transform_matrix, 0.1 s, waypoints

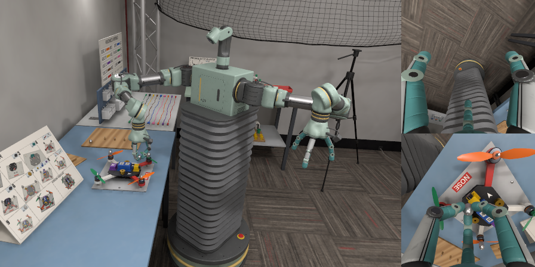R 463 -126 113, 0 0 -100, 83 -56 0, 14, tips 0 -15 146, 13 8 146, -13 7 146. L 205 580 304, 0 0 -100, 99 15 0, 142, tips 0 82 147, 71 -41 147, -71 -41 147. Base. Camera 1245 873 810, -71 -57 -41, -65 76 6
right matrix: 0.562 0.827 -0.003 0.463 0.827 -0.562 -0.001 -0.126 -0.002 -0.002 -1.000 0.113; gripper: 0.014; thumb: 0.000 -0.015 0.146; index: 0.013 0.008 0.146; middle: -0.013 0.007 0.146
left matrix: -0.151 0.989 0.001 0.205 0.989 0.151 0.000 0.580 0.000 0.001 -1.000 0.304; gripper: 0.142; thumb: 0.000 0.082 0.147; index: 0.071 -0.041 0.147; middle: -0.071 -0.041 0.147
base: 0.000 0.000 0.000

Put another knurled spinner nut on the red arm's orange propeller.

right matrix: 0.003 1.000 0.000 0.519 1.000 -0.003 0.004 -0.038 0.004 0.000 -1.000 0.108; gripper: 0.000; thumb: 0.000 -0.007 0.143; index: 0.002 0.001 0.140; middle: -0.001 0.001 0.140
left matrix: -0.145 0.989 0.003 0.205 0.989 0.145 0.000 0.579 0.000 0.003 -1.000 0.304
